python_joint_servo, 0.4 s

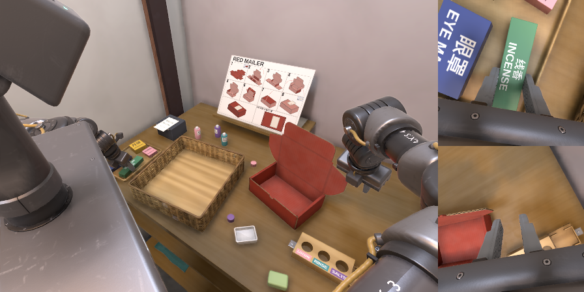R joints 103 9 -108 72 -67 -5 -28, 699 -101 231, 43 2 -90, 4 -100 0, 26. L joints 107 122 -131 117 -48 -27 -73, 208 634 26, 30 18 -94, 52 -85 0, 35. Torso joints 795. Base. Camera 132 -267 751, 42 66 -62, 82 -57 -5
right.servo_j([1.796, 0.162, -1.881, 1.263, -1.165, -0.095, -0.496])
right.gripper.move(0.026)
left.servo_j([1.864, 2.135, -2.294, 2.034, -0.845, -0.479, -1.277])
left.gripper.move(0.035)
torso.move(0.795)
base.move(0.000, 0.000, 0.000)

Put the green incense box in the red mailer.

right.servo_j([1.797, 0.163, -1.881, 1.265, -1.166, -0.095, -0.496])
left.servo_j([1.811, 2.139, -2.176, 2.085, -0.930, -0.458, -1.213])
left.gripper.move(0.033)
